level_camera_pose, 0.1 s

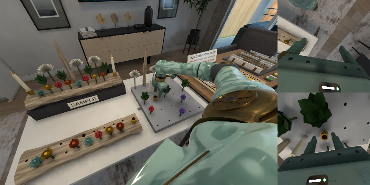R 133 533 539, -1 100 -1, 40 0 -92, 50. L -500 296 -168, 0 100 0, -73 0 -68, 110. Base. Head -43 44. Camera 605, 0 70 72, 100 0 0
R533633385499600499540500408050 L375574208500600500427500432110 B500500500 E500500

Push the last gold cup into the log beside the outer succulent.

R533634385500600500540500408050
